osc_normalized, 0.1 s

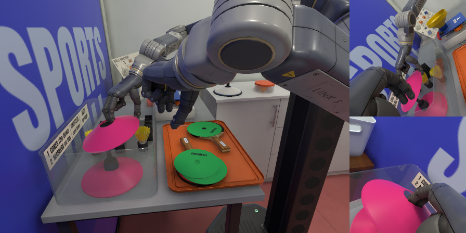R 558 76 179, 4 22 -98, 85 51 15, 54, tips 15 13 124, 23 84 125, 7 80 124, -10 43 56, -22 42 51. L 432 298 283, 21 -31 -93, -30 88 -36, 30, tips 15 -24 124, 24 -69 125, 7 -70 125, -10 -40 66, -21 -39 60. Base. Camera 450 653 435, -7 -91 -40, -100 9 -3

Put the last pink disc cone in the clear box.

[0.001, 0.006, -0.089, -0.001, 0.002, -0.004, 0.18, 0.000, 0.000, 0.000, 0.000, 0.000, 0.000, 0.000, 0.000, 0.000, 0.000, 0.000, 0.000, 0.000, 0.000, 0.000, 0.000, 0.000, 0.000, 0.000, 0.000, 0.000, 0.37, 0.000, 0.000, 0.000, 0.000, 0.000, 0.000, 0.000, 0.000, 0.000, 0.000, 0.000, 0.000, 0.000, 0.000, 0.000, 0.000, 0.000, 0.000]
